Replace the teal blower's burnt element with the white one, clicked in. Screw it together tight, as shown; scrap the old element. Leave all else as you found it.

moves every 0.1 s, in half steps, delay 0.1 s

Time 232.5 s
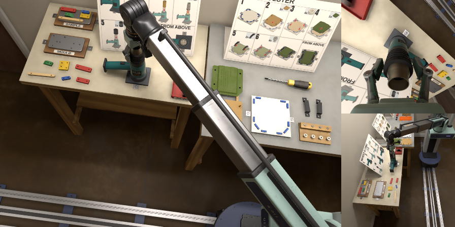C566 R483730408501600499421500439069e499679391

R500500500500336500500
R500500500500336500500
R500500500500336500500
R500500500500336500500
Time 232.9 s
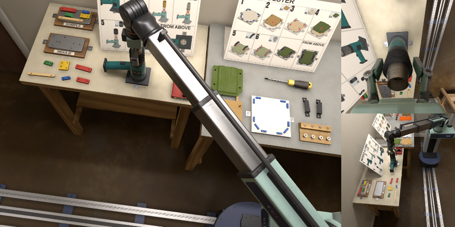C566 R483731408501600500499500400069e499679390

R500500500500336500500
R500500500500336500500
R500500500500336500500
R500500500500336500500
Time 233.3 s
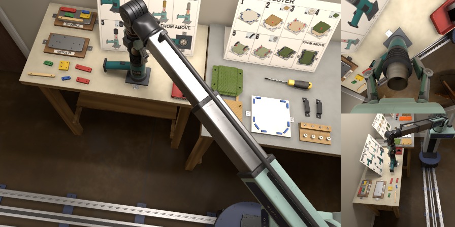C566 R483731408501600501584500446069e499679389

R500500500500336500500
R500500500500344500500
R500500500500384500500
hold
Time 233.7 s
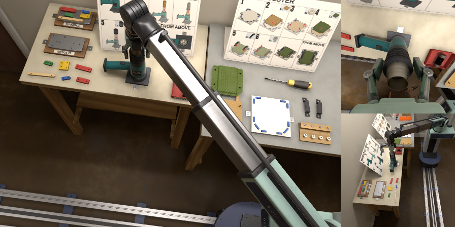C566 R483731408500600501595500530069e499679389

hold
hold
hold
hold
